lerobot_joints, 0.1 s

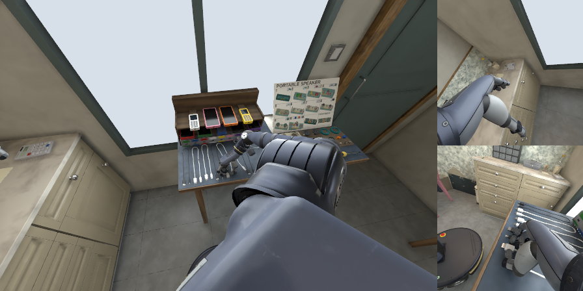R joints -25 56 1 86 110 -65 -66, 293 -391 1, -28 32 -90, 69 72 4, 7, tips 18 31 106, 18 63 108, 6 43 74, -10 40 66, -22 39 60. L joints 84 15 -50 88 45 -108 51, 607 60 454, 0 0 -100, -100 0 0, 96, tips 15 12 123, 21 -106 124, 4 -106 125, -13 -107 122, -28 -104 102. Torso joints 844. Base. Head -53 50. Camera 97 -61 691, 39 -51 -76, -79 -61 0
{"right_j1.pos": -24.8, "right_j2.pos": 56.5, "right_j3.pos": 1.4, "right_j4.pos": 86.1, "right_j5.pos": 109.6, "right_j6.pos": -64.6, "right_j7.pos": -65.8, "right_grip.pos": 7, "right_thumb_x.pos": 18.1, "right_thumb_y.pos": 31.1, "right_thumb_z.pos": 106.1, "right_index_x.pos": 17.7, "right_index_y.pos": 63.1, "right_index_z.pos": 107.8, "right_middle_x.pos": 6.0, "right_middle_y.pos": 43.4, "right_middle_z.pos": 74.2, "right_ring_x.pos": -9.6, "right_ring_y.pos": 40.5, "right_ring_z.pos": 66.1, "right_little_x.pos": -21.7, "right_little_y.pos": 39.5, "right_little_z.pos": 59.7, "left_j1.pos": 84.0, "left_j2.pos": 15.3, "left_j3.pos": -50.4, "left_j4.pos": 88.3, "left_j5.pos": 45.5, "left_j6.pos": -107.9, "left_j7.pos": 50.6, "left_grip.pos": 100, "left_thumb_x.pos": 15.1, "left_thumb_y.pos": 12.0, "left_thumb_z.pos": 123.1, "left_index_x.pos": 21.1, "left_index_y.pos": -105.6, "left_index_z.pos": 124.2, "left_middle_x.pos": 4.0, "left_middle_y.pos": -106.2, "left_middle_z.pos": 125.3, "left_ring_x.pos": -12.6, "left_ring_y.pos": -106.9, "left_ring_z.pos": 121.5, "left_little_x.pos": -28.1, "left_little_y.pos": -104.4, "left_little_z.pos": 102.2, "t1.pos": 843.7, "forward.pos": 0.0, "left.pos": 0.0, "turn_left.pos": 0.0, "pan.pos": -52.6, "tilt.pos": 49.7}

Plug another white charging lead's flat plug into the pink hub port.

{"right_j1.pos": -24.5, "right_j2.pos": 56.3, "right_j3.pos": 1.1, "right_j4.pos": 85.7, "right_j5.pos": 109.5, "right_j6.pos": -64.7, "right_j7.pos": -66.0, "right_grip.pos": 8, "right_thumb_x.pos": 17.4, "right_thumb_y.pos": 30.3, "right_thumb_z.pos": 106.3, "right_index_x.pos": 17.3, "right_index_y.pos": 63.9, "right_index_z.pos": 108.0, "right_middle_x.pos": 5.8, "right_middle_y.pos": 43.7, "right_middle_z.pos": 74.7, "right_ring_x.pos": -9.6, "right_ring_y.pos": 40.5, "right_ring_z.pos": 66.2, "right_little_x.pos": -21.4, "right_little_y.pos": 39.5, "right_little_z.pos": 59.0, "left_j1.pos": 84.0, "left_j2.pos": 15.2, "left_j3.pos": -50.5, "left_j4.pos": 88.0, "left_j5.pos": 45.4, "left_j6.pos": -107.8, "left_j7.pos": 50.5, "left_grip.pos": 100, "left_thumb_x.pos": 15.0, "left_thumb_y.pos": 12.0, "left_thumb_z.pos": 123.1, "left_index_x.pos": 21.1, "left_index_y.pos": -105.6, "left_index_z.pos": 124.2, "left_middle_x.pos": 4.0, "left_middle_y.pos": -106.2, "left_middle_z.pos": 125.3, "left_ring_x.pos": -12.6, "left_ring_y.pos": -106.9, "left_ring_z.pos": 121.5, "left_little_x.pos": -28.2, "left_little_y.pos": -104.4, "left_little_z.pos": 102.2, "t1.pos": 843.5, "forward.pos": -0.2, "left.pos": 0.0, "turn_left.pos": 0.0, "pan.pos": -52.5, "tilt.pos": 49.7}
